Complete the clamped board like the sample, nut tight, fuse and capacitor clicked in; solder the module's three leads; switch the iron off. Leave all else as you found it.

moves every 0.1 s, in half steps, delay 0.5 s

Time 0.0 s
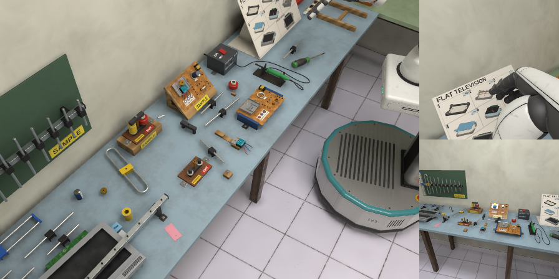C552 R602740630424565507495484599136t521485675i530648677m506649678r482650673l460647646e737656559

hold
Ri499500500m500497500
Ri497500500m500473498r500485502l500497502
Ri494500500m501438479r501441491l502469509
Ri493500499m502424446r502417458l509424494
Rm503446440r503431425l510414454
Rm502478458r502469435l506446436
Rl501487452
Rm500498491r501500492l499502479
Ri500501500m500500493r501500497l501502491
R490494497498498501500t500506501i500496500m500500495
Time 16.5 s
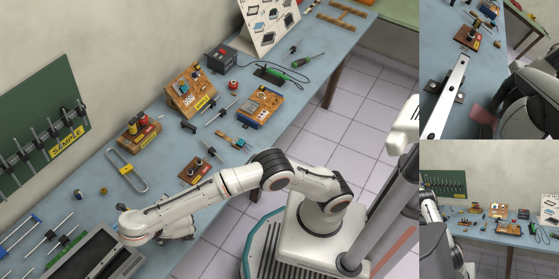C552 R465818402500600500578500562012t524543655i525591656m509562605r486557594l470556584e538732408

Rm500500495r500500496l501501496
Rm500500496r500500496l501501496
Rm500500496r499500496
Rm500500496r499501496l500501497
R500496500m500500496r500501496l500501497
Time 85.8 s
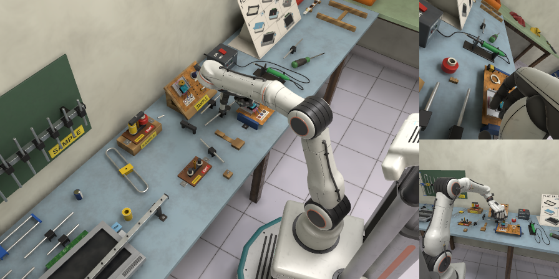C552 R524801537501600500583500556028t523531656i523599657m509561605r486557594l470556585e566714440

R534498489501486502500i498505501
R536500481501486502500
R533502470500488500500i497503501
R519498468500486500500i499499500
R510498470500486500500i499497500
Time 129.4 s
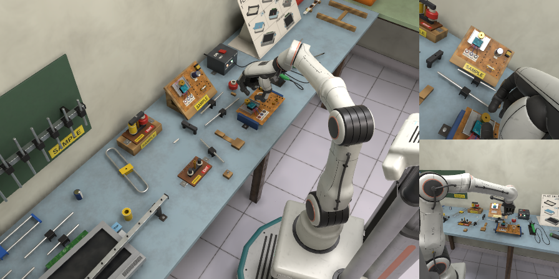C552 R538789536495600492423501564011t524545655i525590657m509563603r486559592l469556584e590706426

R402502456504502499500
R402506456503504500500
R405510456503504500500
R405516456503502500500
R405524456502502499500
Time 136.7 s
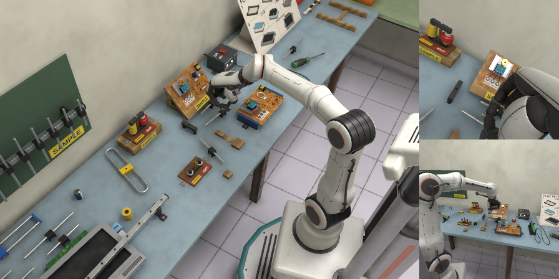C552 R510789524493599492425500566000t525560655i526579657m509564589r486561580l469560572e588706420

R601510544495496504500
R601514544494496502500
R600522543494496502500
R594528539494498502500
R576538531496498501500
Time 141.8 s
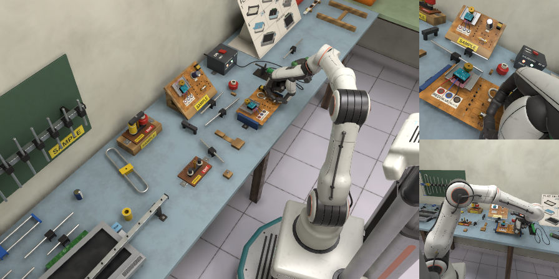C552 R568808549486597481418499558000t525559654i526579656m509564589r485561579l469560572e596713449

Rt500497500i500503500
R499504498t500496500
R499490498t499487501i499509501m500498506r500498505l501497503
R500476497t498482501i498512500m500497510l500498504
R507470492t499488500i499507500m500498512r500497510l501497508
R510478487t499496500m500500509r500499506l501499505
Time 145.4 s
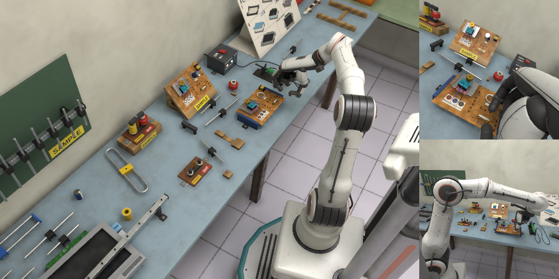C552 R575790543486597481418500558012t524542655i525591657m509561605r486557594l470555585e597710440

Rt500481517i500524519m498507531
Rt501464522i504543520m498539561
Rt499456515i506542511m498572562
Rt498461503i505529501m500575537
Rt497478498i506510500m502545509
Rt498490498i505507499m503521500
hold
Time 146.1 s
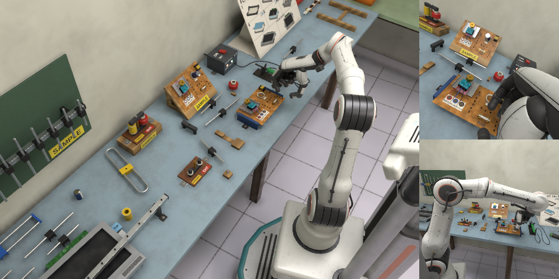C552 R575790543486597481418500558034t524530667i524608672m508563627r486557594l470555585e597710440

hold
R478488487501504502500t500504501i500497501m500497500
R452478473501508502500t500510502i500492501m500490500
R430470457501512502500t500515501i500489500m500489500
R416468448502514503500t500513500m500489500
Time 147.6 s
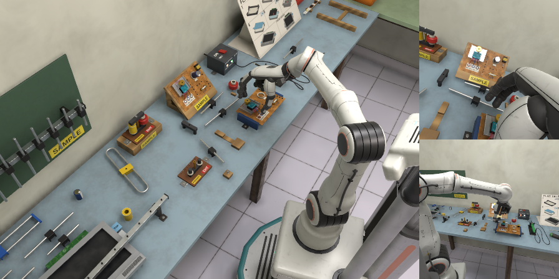C552 R537781522478597486433495574086t522514677i533623678m509619678r486557594l470555585e592705410

R409500446499516506500t500505499i500497499m500495499r500500499l500500499
R412498449500514507500t500499500i500498500m500498500r500500499l500501500
R416500451500514507500t499500500i500499500m500499500
R420500453498514507500t500510498i500493499m500496498r500501498l501500498
R418500451498514507500t500501500i500499500m500501500r500500501l501500500
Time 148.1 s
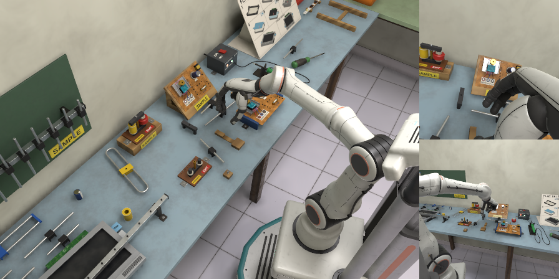C552 R511781507471595490446493584054t522528677i533604678m509602678r486557594l470555585e599706399

R420500453498512507500t500500501r500500501
R418500451498514507500t500496501l500500501
R413500448498514507500
R406500445498514507500
R406500445496516508500
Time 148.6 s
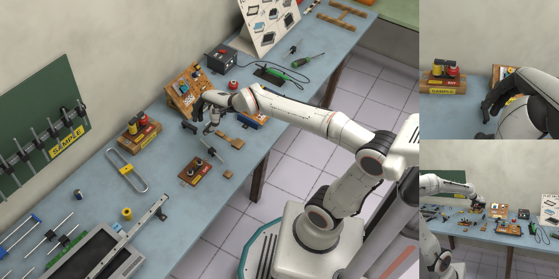C552 R487781493466594494459491591040t521536676i533598677m509597677r486557592l470556583e604707402

R406502445496516508500
R406500445496514508500
R405500444497514510500
R406500445497514510500
R406500445496514508500
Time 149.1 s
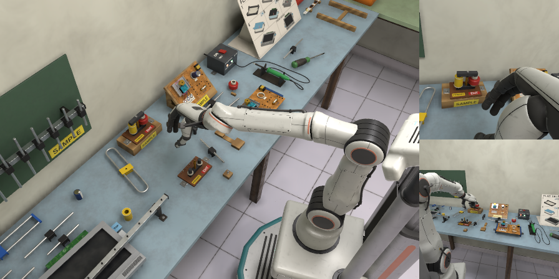C552 R463781479460592498471490595046t521533677i533600678m509600678r486557594l470556584e596705410

R406502445496514508500
R406504445496514508500
R408510444496514508500
R409516446494514509500
R410524447496512511500
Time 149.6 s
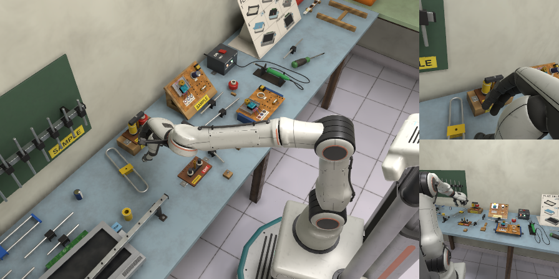C552 R436781464454589501487492599046t521533677i533600678m509600678r486557594l470556584e577707415

R412532449497512510500
R417540450496512508500
R422544453494510509500
R435542464496508508500
R452534473498506507500
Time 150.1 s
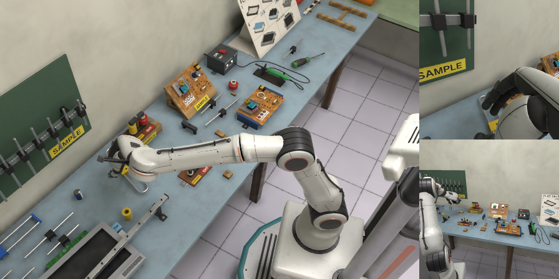C552 R410784449449586505502496600046t521533677i533600678m509600678r486557594l470556584e551715413

R478516487
R495502496
hold
hold
hold
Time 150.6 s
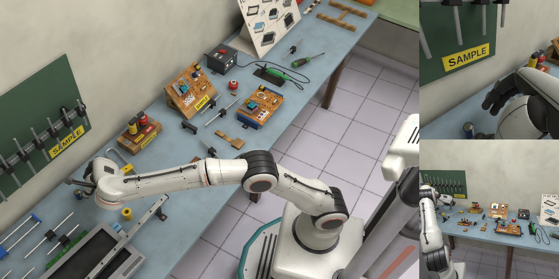C552 R389795437445583508512499599046t521533677i533600678m509600678r486557594l470556584e528732407

hold
R505496504
hold
hold
hold
R487514510
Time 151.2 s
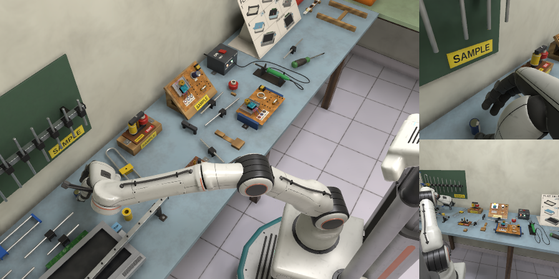C552 R387796436443582508513500599046t521533677i533600678m509600678r486557594l470556584e526736406

R474530515
R471540514
R474534509
R480530507
R486526505
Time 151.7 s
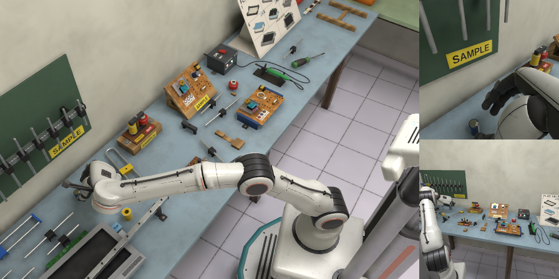C552 R387796436443582508513500599046t521533677i533600678m509600678r486557594l470556584e526735406

R494514502
hold
hold
hold
R501498502t500504500i500497500m500497500
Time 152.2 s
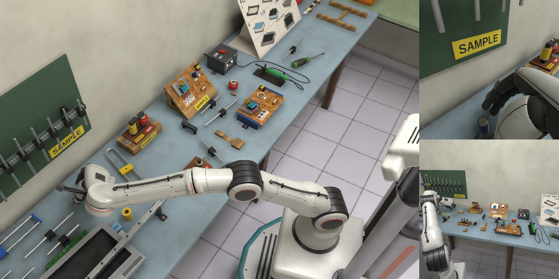C552 R380806439444582508513500599046t521533677i533600678m509600678r486557594l470556584e519744407

Rt500506500i500495500m500495500
Ri500495500m500495500
Rt500504500i500495500m500495500
R503498500t500504500i500495500m500495500
Ri500495500m500495500
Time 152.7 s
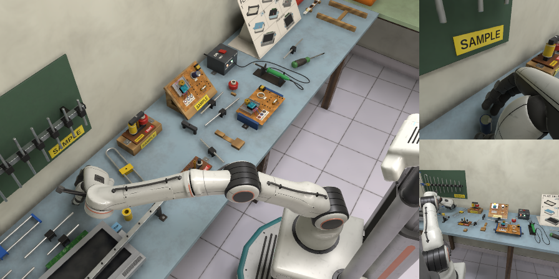C552 R379808439443582508513500599046t521533677i533600678m509600678r486557594l470556584e518746407

Rt500504500i500495500m500495500
Rt500504500i500495500m500495500
Rt500504500i500495500m500495500
Rt499504500i500495500m500495500
Rt499500500i500494500m500499500
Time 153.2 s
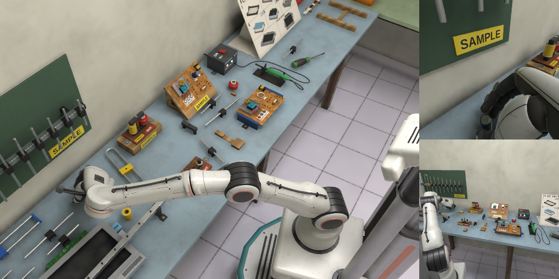C552 R379808439443582508513500599030t522540677i533592678m509592678r486557594l470556584e518746407

Rt500502499i500499499m500499499
Rt502519494i498492497m499491496r500500498l500500498
Rt504537487i497485494m499483493r500500496l501500496
Ri497484494m499484492r500500496l501501496
Rm499484493r500500496l501501496
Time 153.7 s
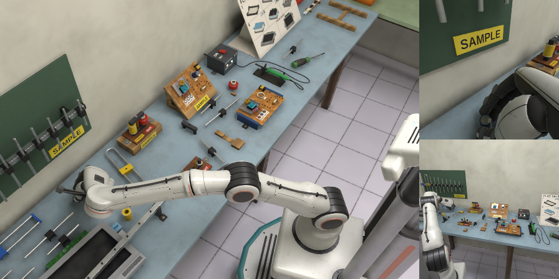C552 R379808439443582508513500599020t522544677i534585678m509585679r486557594l470556584e518746407

Rt503532488i497483494m499483492r500500496l501501496
Rr500501496
Rr500501496l500501497
R501494502r500501496l500501497
R501476502
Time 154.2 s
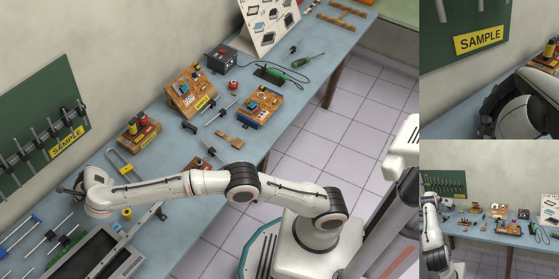C552 R379808439443582508513500599015t522547676i533584678m509584678r486557590l470556581e518746407

R504454502r499501497l500501497
R508430504t503535486i497482493m499482492r499501497
R517418510500502500500r499502498l500501498
R539420526499504498500r500502498
R563434540499506498500m498482491r500502499
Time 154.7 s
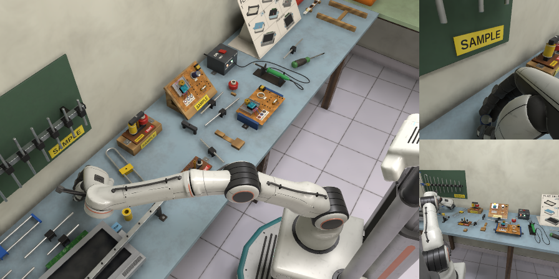C552 R379807439443582508513500599015t522547676i534583678m509584678r486558583l470558575e518746407

R578448551499508498500
R585458554499510498500t504540483i496480492m498479490r500501499
R588470557499510496500t505544480i495478490m499477488
R590478557499510496500t505545479i495477490
R592488559499510496500
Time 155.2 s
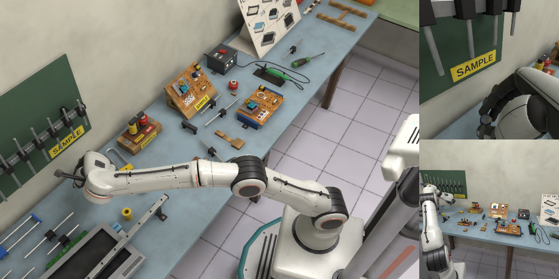C552 R385789443444582509515500599015t522548676i534583678m510585678r486560580l469559572e522740408

R592492559500510497500
R592496559499510496500
R593498560499510496500
R592498559499510496500
R592500559500510497500
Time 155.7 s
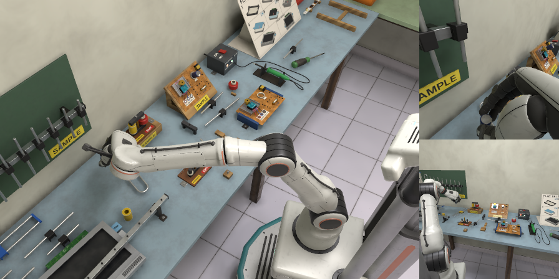C552 R408780458446583512523501597015t522548676i534583678m511584678r486561579l469559572e540722413

R593498558500510497500
R593498558500510497500
R592498559499512496500
R590500557499512496500
R590500557500510497500
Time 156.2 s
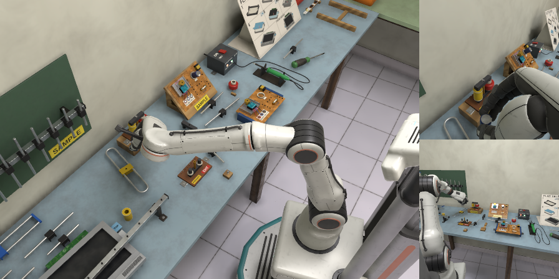C552 R432779474448584516531501595015t522548676i534583678m511585678r486561579l469559572e559712416

R590498557500510497500
R590498557500510497500
R590498557500510497500
R590498557500512497500
R590498557500512497500
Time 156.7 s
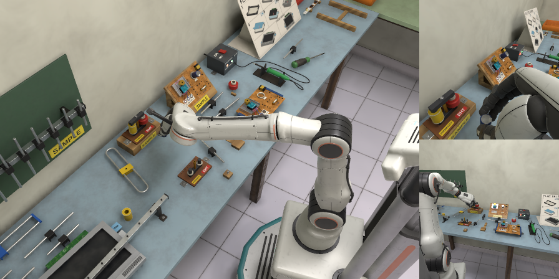C552 R457780490451585520539501592015t522548676i534583678m511585678r486561579l469559572e575707417

R589498556502510499500m496476488
R590498557502510499500
R590498557500512497500
R590498557500512497500
R589498558502510499500
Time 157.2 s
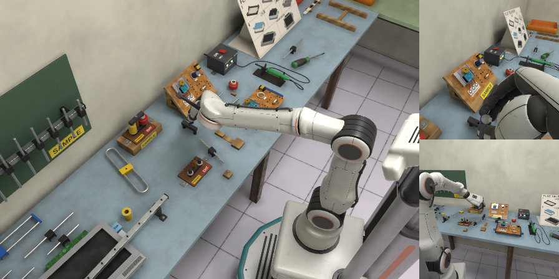C552 R482780506454586524547501588015t522548676i534583678m511585678r486561579l469559572e589705414

R590500557502510499500
R589500556502512499500
R590500557502512499500
R590502560502512499500
R588504557503512498500
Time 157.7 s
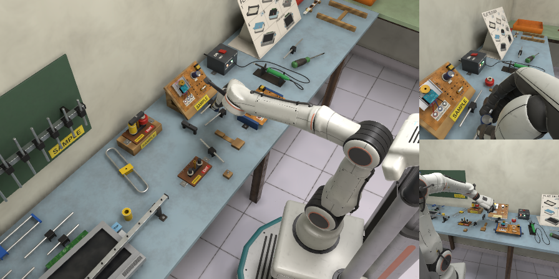C552 R507780521457586527555501584014t522548676i533583678m506583678r486561579l469559572e597705409

R588508557503510498500
R589512558502510499500
R588520557502512499500
R581526552502512499500
R560536537
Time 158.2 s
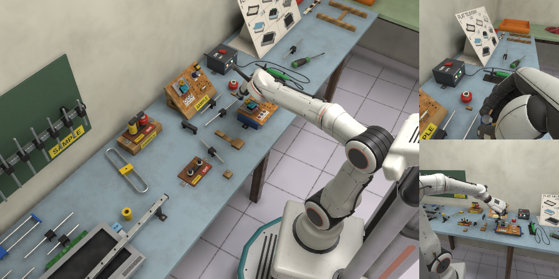C552 R532780537459586531562501579014t522548676i533583678m506583678r486561579l469559572e598706405

R535542524503504498500t504544479
R516530511503504498500
hold
hold
hold
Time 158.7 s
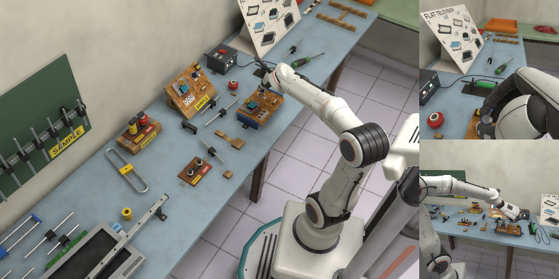C552 R555786552462586535568501573014t522548676i533583678m506583678r486561579l469559572e594705408

hold
hold
R499500498t503544480
hold
R499500498
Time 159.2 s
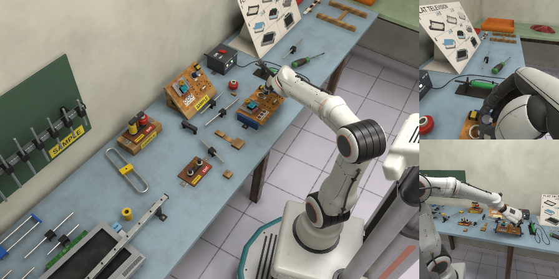C552 R558791554463586536569499572014t522548676i533583678m506584678r486561579l469559572e593705411

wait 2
R487510510500498500500
R477522520500494500500
R477528520500494500500
R484524512
R491522504
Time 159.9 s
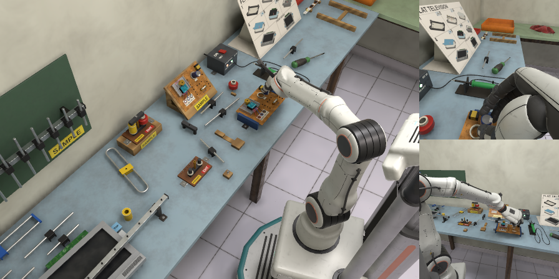C552 R558791554463586536569499572014t521548676i533583678m506584678r486561579l469559572e593705411

R497520500500498500500
R500522497
R500528497500500500500
R498536497
R498540497t505545479m501478489
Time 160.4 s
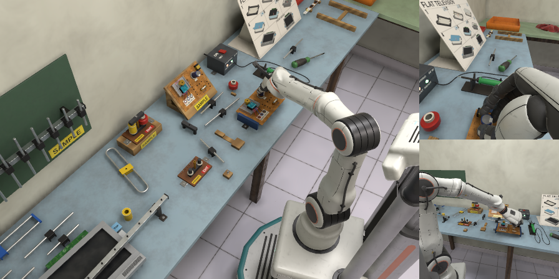C552 R554796558462586535567499574014t521548676i533583678m506584678r486561579l469559572e590705417

R498536497
hold
R496534501
hold
hold
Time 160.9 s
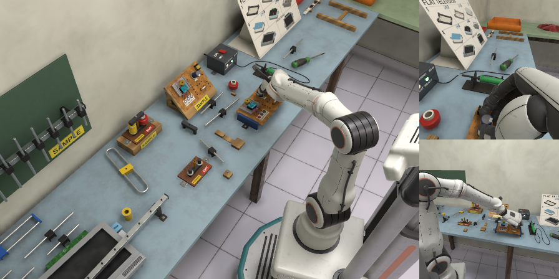C552 R554799558462585536566498575014t522548676i533583677m506584677r486561579l469559572e590705419

R496524501
R496514501
R496506501
R496498501
R496496501
hold
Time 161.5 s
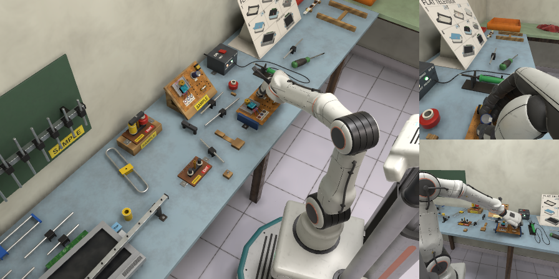C552 R554800558462585537567498575014t523548676i534583677m508584677r486561579l469559572e590705419

R497498500
hold
Rt504535486i497483494m499482492
Rt501512496i499494498m500494497
Rt500499500i500501500m500501500
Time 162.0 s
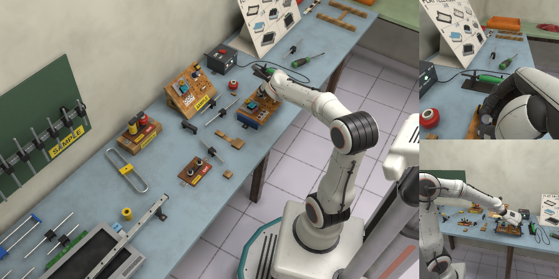C552 R554799558463586535567498574014t522548676i533583678m508584678r486561579l469559572e590706419

Rt500499500i500501500
Rt500499500i500501500m500502500
Rt500498500i500502500m500502500
Rt500495500i500505500m500505500r500499502l500499502
Rt500494500i500507499m501507500r500496504
Rt500496500i500505500m501506500r500497509l501497507
Rm501502500r500499506l501498505
Rm500499500r500500504l501497505
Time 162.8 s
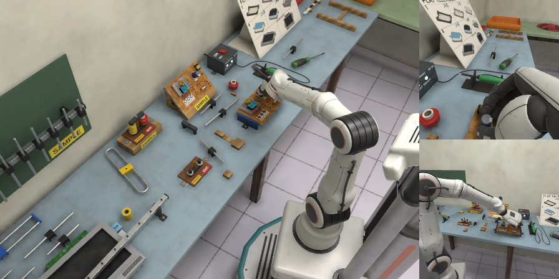C552 R554799558462586535567499574019t522546676i534586678m508586678r486561579l469559572e590705419

Rr500500503l501498504
hold
Rt499501500r500500503l501500503
R499494498r500500503
R496476495r500500503l500501502
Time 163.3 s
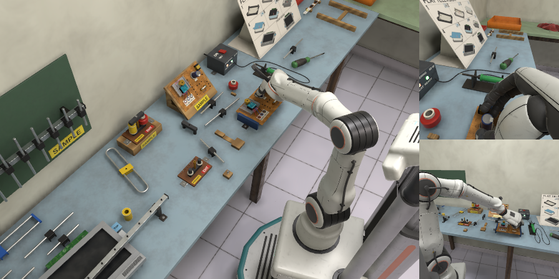C552 R553799558462586535566499575032t522540676i534593678m509594678r486557587l469556578e590705419

R491456492
R482450483l500501501
R476458478
R484476485
R494492495
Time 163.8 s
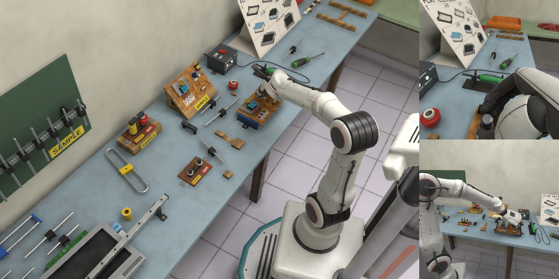C552 R553799558462586535567499575031t521541676i534593678m509593678r486557592l470554583e590705418

hold
hold
hold
Rt500494502i499508502m500495497
Rt500477504i497526504m498478480
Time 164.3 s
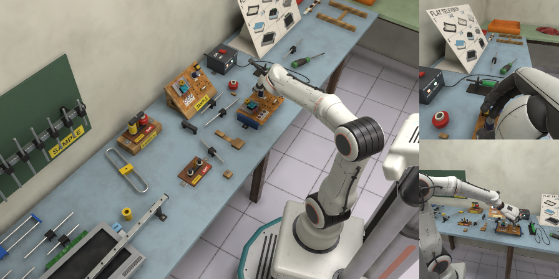C552 R549789554462586535567499574031t521541676i534593678m509593678r486557593l470555584e592705413

Rt500460502i492543501m499468453
Rt501457498i493544496m500476444
Rt501466495i492528494m502492457
Ri494512496m501499479
Rt500492498m501500492
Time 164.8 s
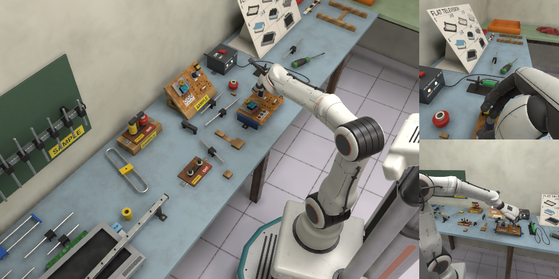C552 R549789554462586535567499575035t521537677i533598679m509589675r486557593l470556584e592705413

Ri499501500m500501494
hold
hold
R494496495490512500500t500508502i500497501
R487494490479526498500t500513502i500492502
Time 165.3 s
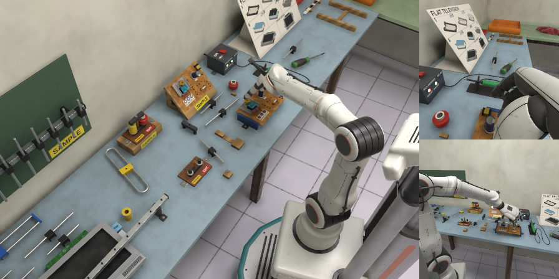C552 R549789554462586535567499575097t522485675i522648676m509560611r486557593l470556584e592705413

R480492487475534496500t500516501i500489502
R478494487472540496500t500511500i500489501
R476494485471542494500t500509500i500489500
R476496485471542494500t500511500i500490500
R478498484472542493500t500512500i500490500
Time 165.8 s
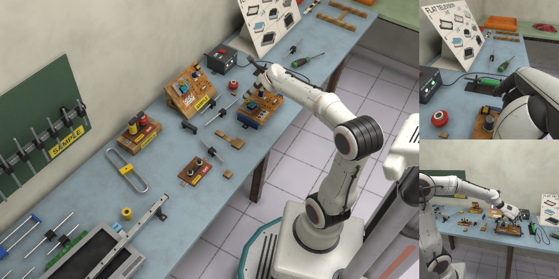C552 R548788553464587533571503570094t522488676i522647677m509561606r486557593l470556584e591705414

R478500484474542492500t500510500i500490500
R476504485476542491500t500509500i500490500
R476508485477542490500t500508496i500490499
R478512484479544488500t500509491i500489492
R478514484480544487500t500510484i500488484
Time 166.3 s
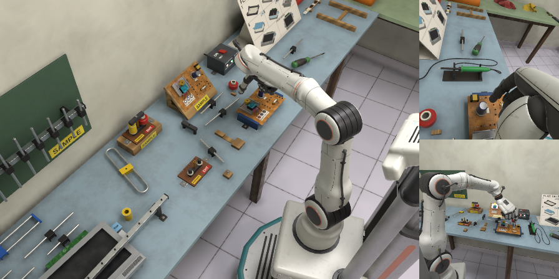C552 R544787549478595522592513536065t522509677i522628678m509561606r486557593l470556584e582707429

R480516487482540486500t500507486i501489480
R482516489486534488500t501503491i502490487
R488512491491520494500t502506493i501497494
Ri500497499
Rt500504497i500497500
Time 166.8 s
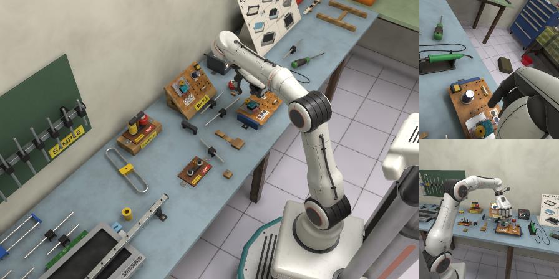C552 R539789544493599508600508493039t522525671i522609673m509561606r486557593l470556584e568716448

Rt500501499
Rt500501500
Rt500503500
Rt500503499i500498499m500501499
Rt500502500i500500499m500501500
